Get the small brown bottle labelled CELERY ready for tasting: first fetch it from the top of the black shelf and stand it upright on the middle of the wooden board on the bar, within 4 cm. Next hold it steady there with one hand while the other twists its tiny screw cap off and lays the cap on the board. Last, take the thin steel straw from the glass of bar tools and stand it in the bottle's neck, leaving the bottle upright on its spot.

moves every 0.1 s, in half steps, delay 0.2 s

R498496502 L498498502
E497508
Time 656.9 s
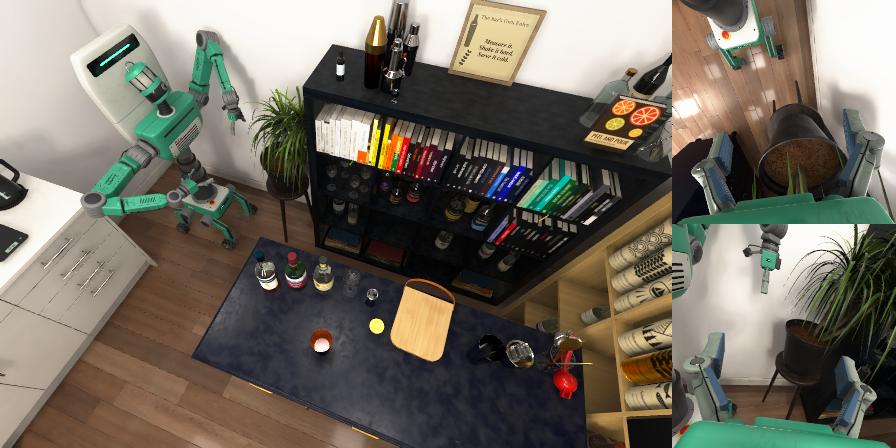C558 R320842547550507586587498450116e217813472 L351844647500600500534500594116e320742711

E488530
E475561
E462595
E451622
E443641
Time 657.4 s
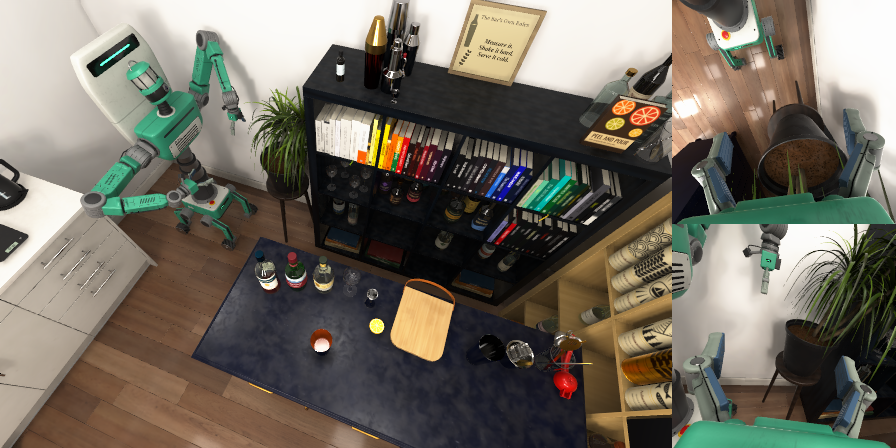C558 R320842547550507586587498450116e217813472 L351844647500600500534500594116e320742710

E440649
E442644
E448629
E459602
E473567
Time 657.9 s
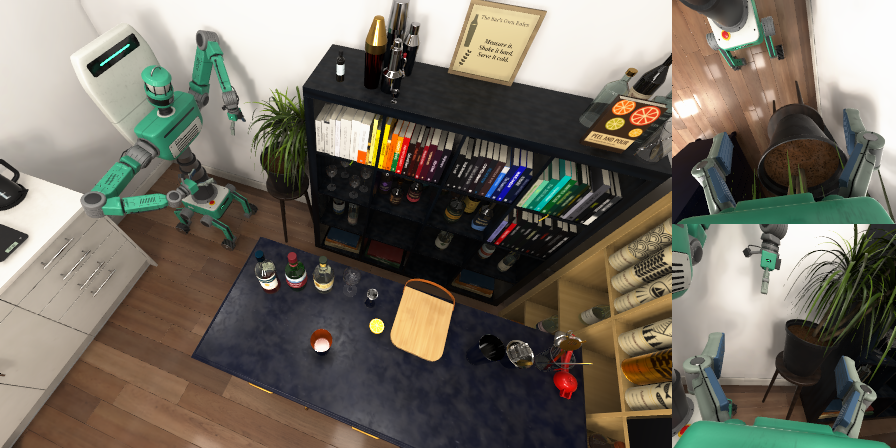C558 R320842547550507586587498450116e217813472 L351844647500600500534500594116e320742710

hold
hold
hold
hold
hold
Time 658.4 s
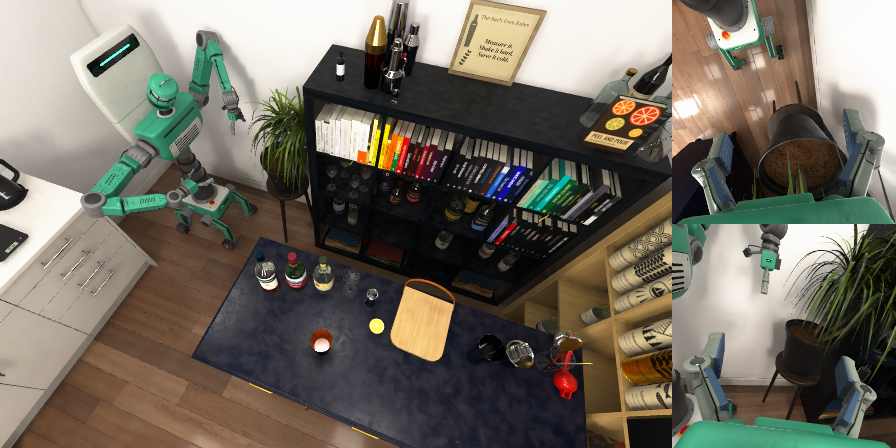C558 R320842547550507586587498450116e217813472 L351844647500600500534500594116e320742710

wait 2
R499494503 L499494503
R499488503e503490501 L499488503e503492498
R498478504e502478499 L499480503e503480498
R498468504e502468499 L499470503e504470495
R497460502e502462499 L498462504e502462496
R498452501e500456500 L499454503e501458497
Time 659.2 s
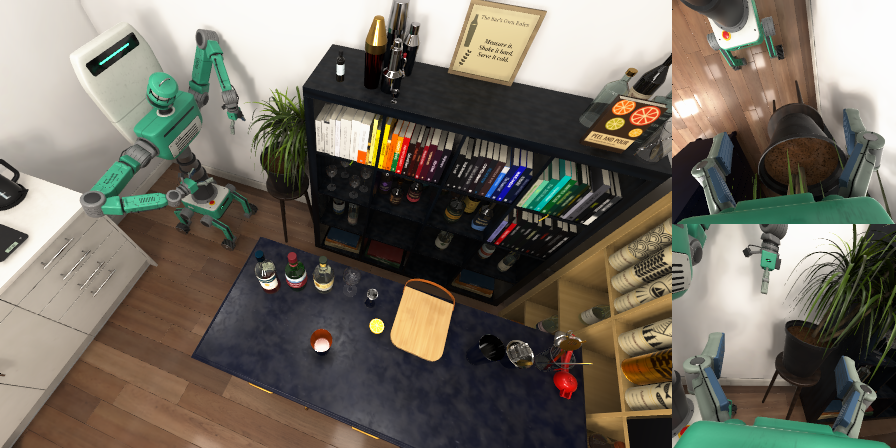C558 R320840547550507586587498450116e217811472 L351842647500600500534500594116e320740711

R499446503e498456501 L499446503e498458501
R499448503e500458500 L499448503e498458501
R498452504e500458500 L499454503e502458499
R497454502e500458500 L499454503e502458496
R498454501e500456500 L499454503e501458497
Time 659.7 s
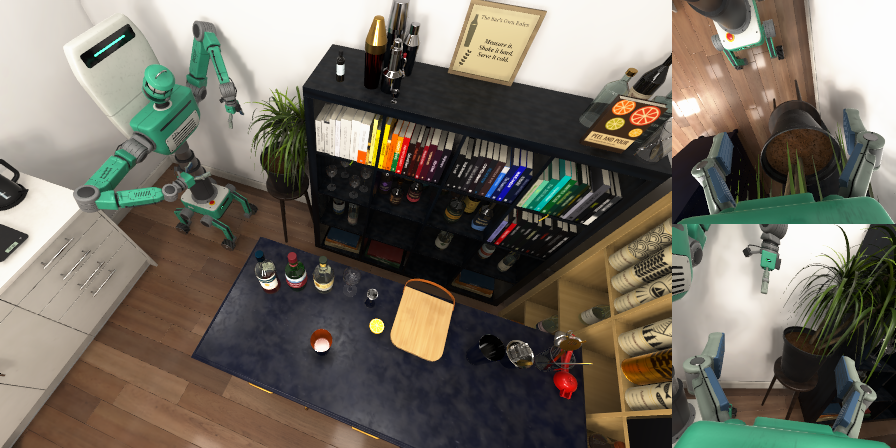C558 R320829547550507586587498450116e217800472 L351831647500600500534500594116e319729711

R499456503e502458499 L499456503e502460496
R498458504e503458501 L498460504e504460495
R498456504e502458499 L499458503e504458495
R499452503e502456499 L499456503e502458496
R498456501e502458499 L498456501e503460498
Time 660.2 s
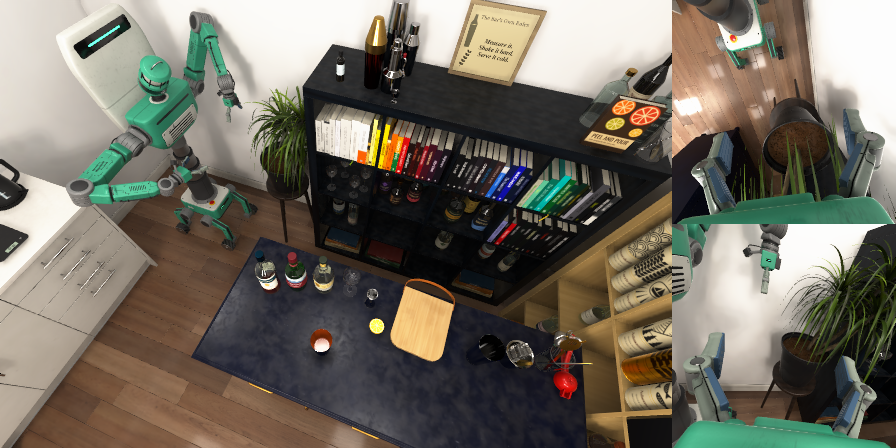C558 R320817547550507586587498450116e217789472 L351818647500600500534500594116e319718711

R497458502e502458499 L498458504e503460498
R498456504e502458499 L499456503e502458496
R498456504e503456501 L499458503e504458495
R499456503e502456499 L499458503e502460496
R499458503e502460499 L498460504e502460496
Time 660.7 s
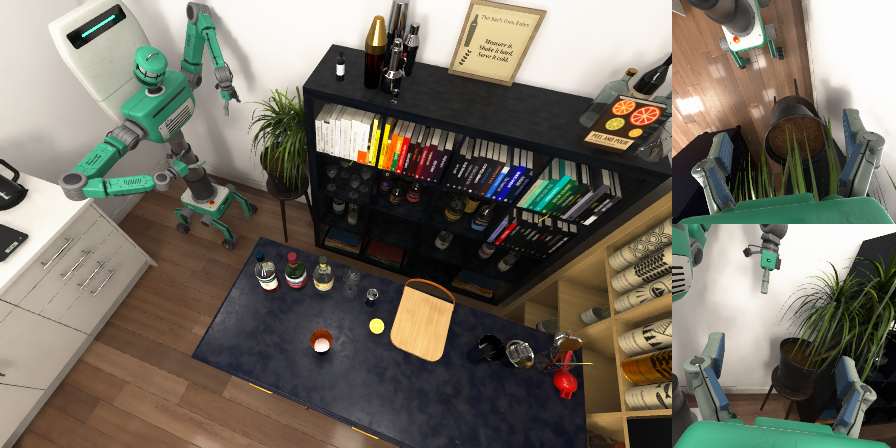C558 R320806547550507586587498450116e217777472 L351807647500600500534500594116e319707711

R499454503e500458500 L498454504e502460499
R497454502e500458500 L498454504e503460498
R498456504e502456499 L499458503e504458495
R498456504e502456499 L499458503e503458493
R499456503e502456499 L499456503e502458496
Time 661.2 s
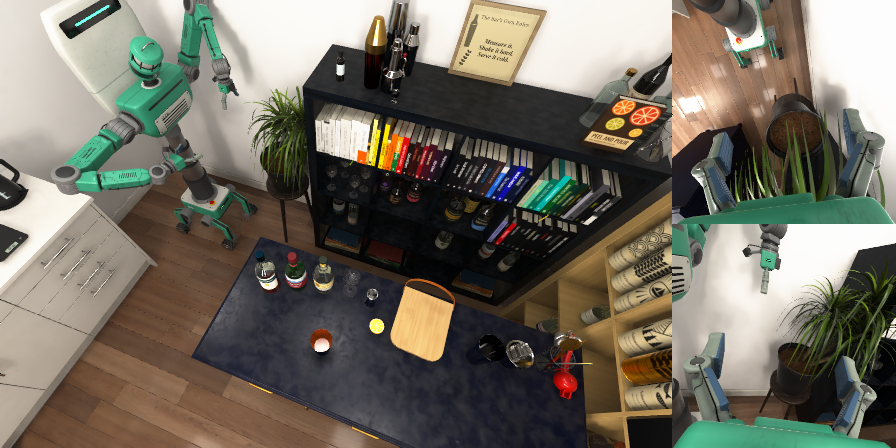C558 R320796547550507586587498450116e217766472 L351797647500600500534500594116e319696712

R498454504e502458499 L499456503e502460496
R498456504e502458499 L498458504e502460496
R497460502e502460499 L498462504e506460494
R498468501e506458499 L499468503e509460492
R499478503e506470499 L499478503e508472490
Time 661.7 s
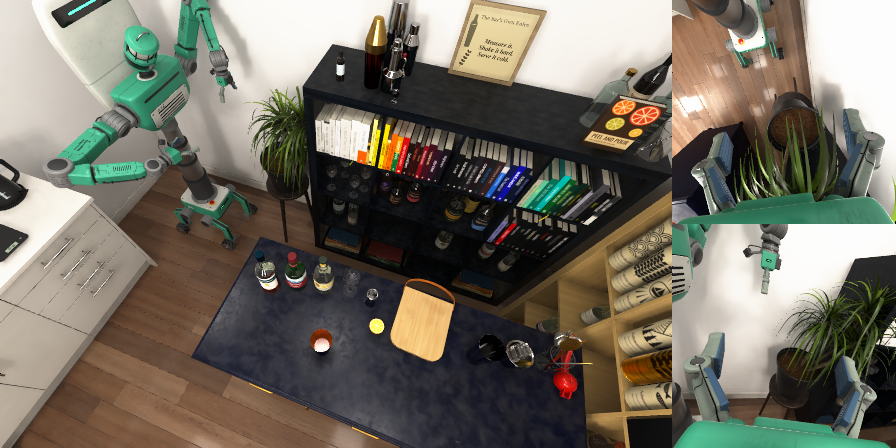C558 R320783547550507586587498450116e217755472 L351785647500600500534500594116e319685711

R499486503e504486500 L498488504e504488495
hold
hold
hold
L499496503
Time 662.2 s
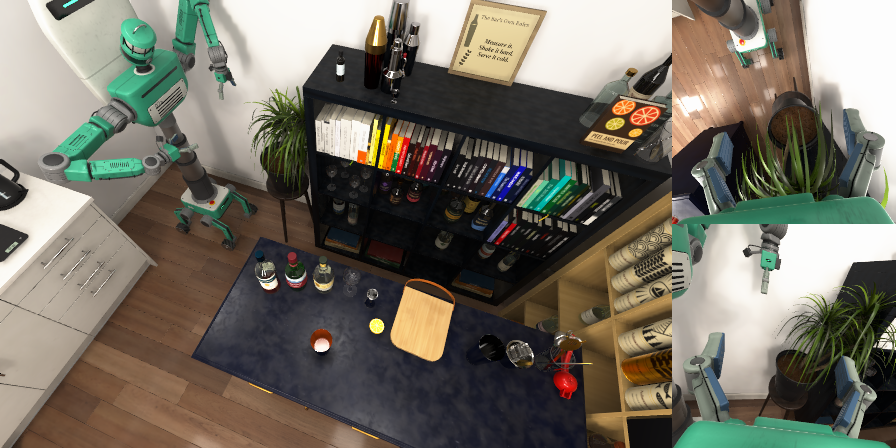C558 R320779547550507586587498450116e217749472 L351781647500600500534500594116e320679711

R498496504500500500460
R507492500498504501460
R521484497496510500460
R544466488493520500500
R568448478491530501471
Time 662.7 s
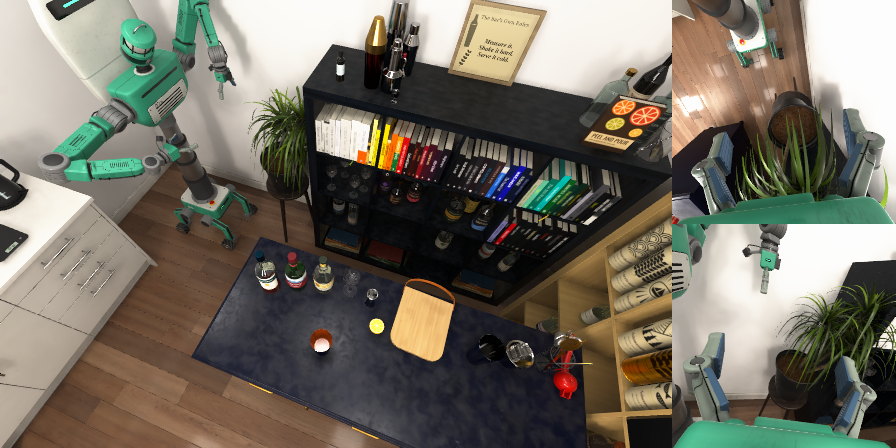C558 R320779547550507586586498450116e217749472 L351781647500600500534500594116e320679711

R585432470491540501500
R587422467491546501500
R583412464491548501500
R576404467493550500500
R567394467495552499500
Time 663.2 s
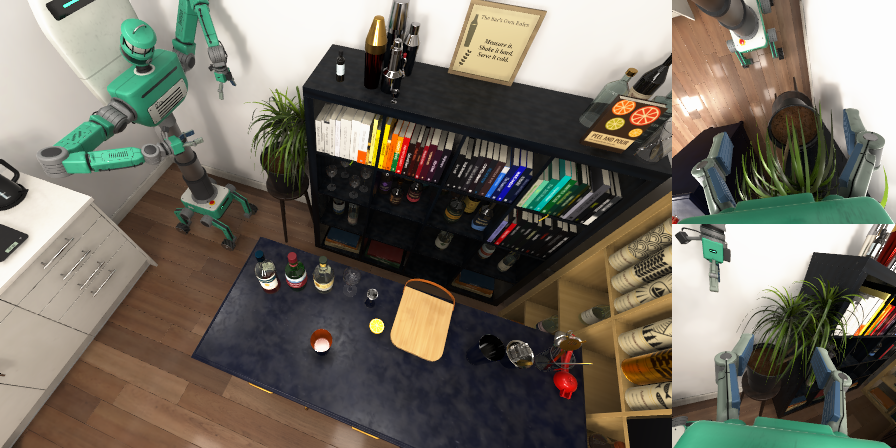C558 R339765540573513567568494427070e223740473 L351781647500600500534500594116e320679711

R556388469499554498500
R542382473502554499500
R527378479504556500500e525412538
R511378487504558500500e520404549
R493382497504556500500e522424545
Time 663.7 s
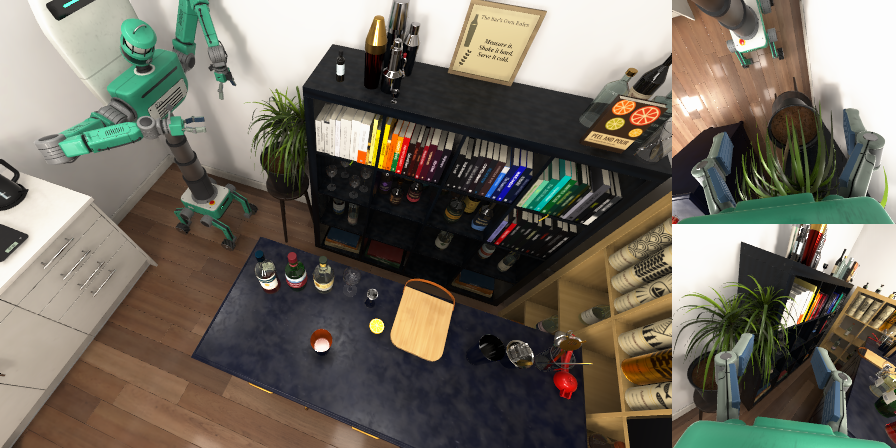C558 R356739531595516527529492405070e230725477 L351781647500600500534500594116e319679711

R474394506507554500500e526444536
R456404512508552502500e528454532
R441416519507550503500e531458533
R431428525507546503500e533462532
R435446525504538502500e531472525
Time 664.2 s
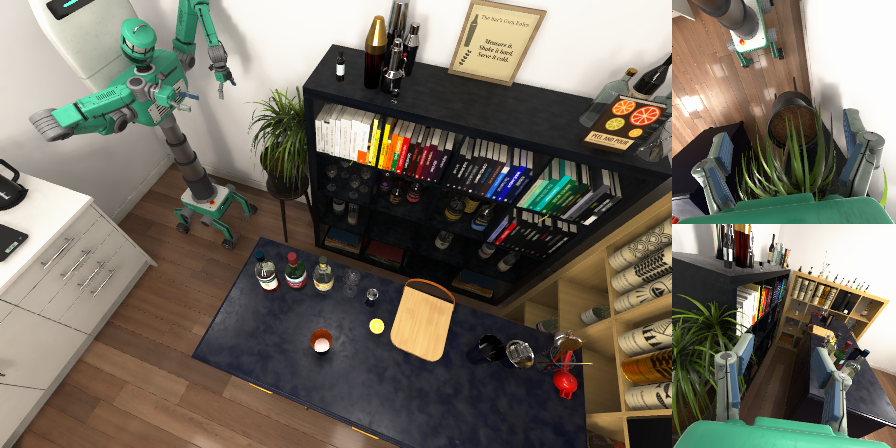C558 R355713530597516484485497401070e235706488 L351780647500600500534500594116e320678711

R451466520504526502500e522478522
R474482511501514502500
R489490504500506500500
hold
hold
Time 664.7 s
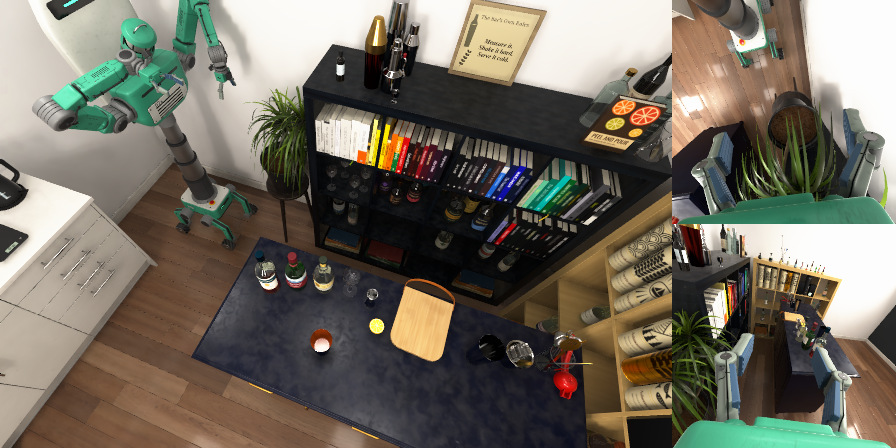C558 R340699535587521455454500411070e240699494 L351781648500600500534500594116e320678710

hold
hold
R498496504
R496494505
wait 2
R498496504
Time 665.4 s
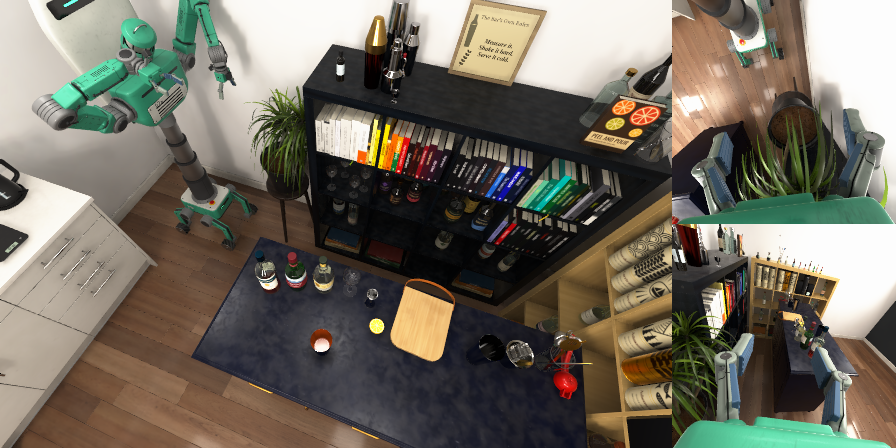C558 R340698535586521454453500412070e240698495 L351781647500600500534500594116e320678710

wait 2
B501497503
B502491509
B503484517
B504477524
B506470531
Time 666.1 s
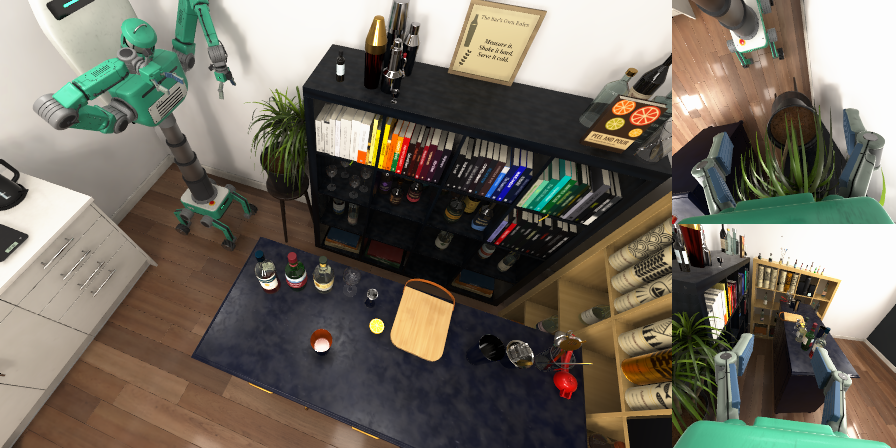C558 R340698536587520455454500411070e242698493 L351781648500600500533500594116e319678710

B507463537
B509457544
B510452550
B512448555
B513444560
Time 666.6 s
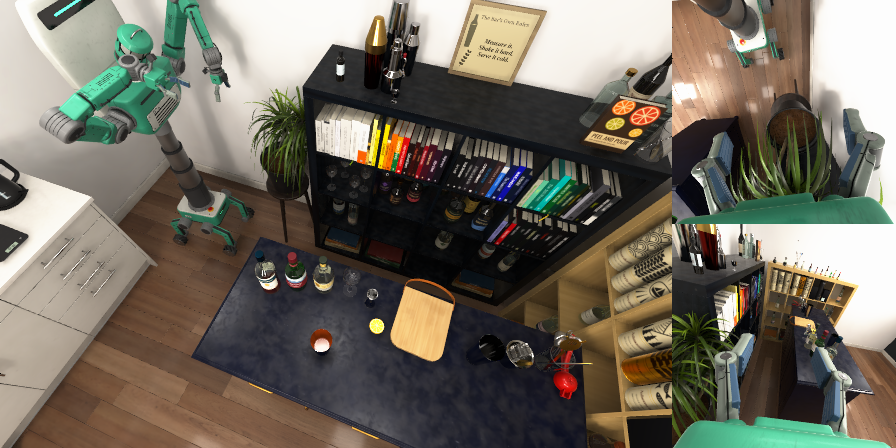C558 R350698529592520467467500406070e256699475 L345781641500600500520500598116e306678699

B515440564
B515436567
B516433570
B517431573
B517429574
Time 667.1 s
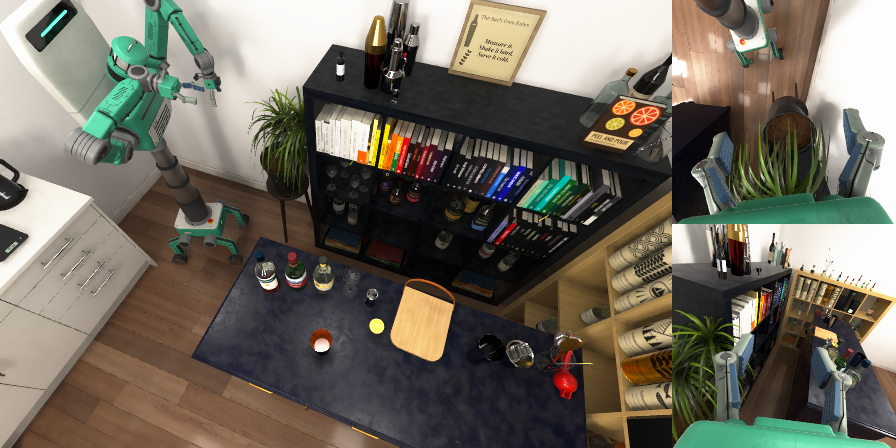C558 R370698522597521490490500401070e289699449 L338781630500600500496500600116e287678679

B517429575
B518429575
B518429575
B517430574
B516433571
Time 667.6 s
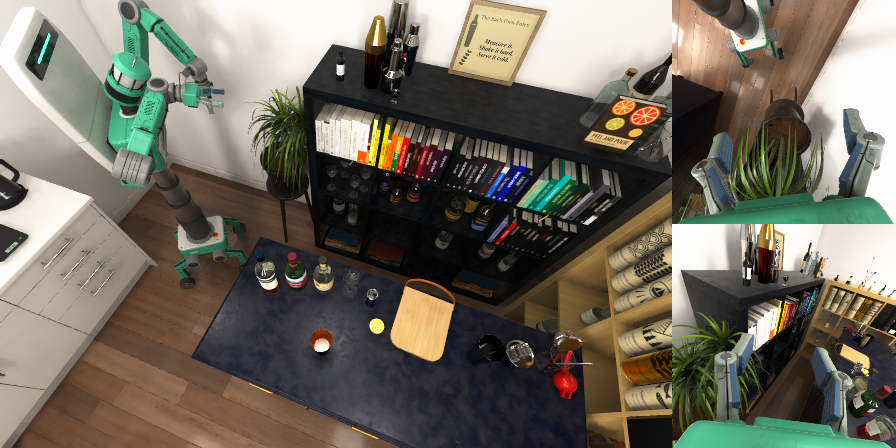C558 R394698519596521517517500402070e336698428 L333780614500600500469500595116e271678648

B515436568
B515438565
B514442561
B512447556
B510452551
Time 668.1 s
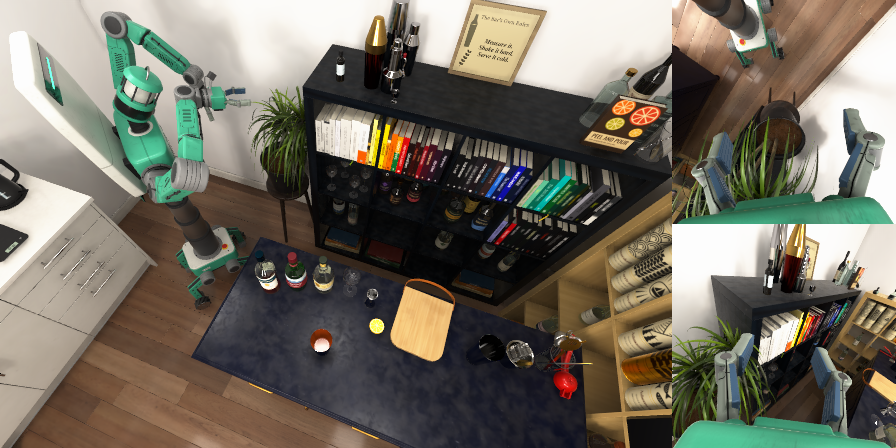C558 R416698522589521541542500409070e384698420 L333780599500600500446500584116e264678616

B509457545
B508463539
B507469532
B505476525
B503482519
